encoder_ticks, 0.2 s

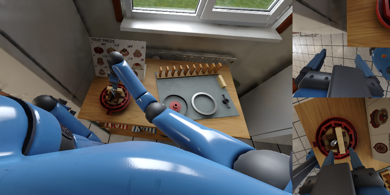R joints -46 45 67 8 -102 -37, 495 256 174, 2 21 -98, 100 -9 0, 50. L joints 55 -3 137 0 -110 -70, 287 514 166, 23 33 -92, -21 -90 -38, 94. Torso joints 658. Base. Camera 94 12 785, 47 6 -88, 12 -99 0
1528,2555,2812,2138,884,1629,50,2674,2013,3610,2047,793,1251,94,658,0,0,2048

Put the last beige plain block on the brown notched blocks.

1534,2544,2837,2143,874,1626,50,2663,2006,3625,2039,788,1257,94,658,0,-30,2048
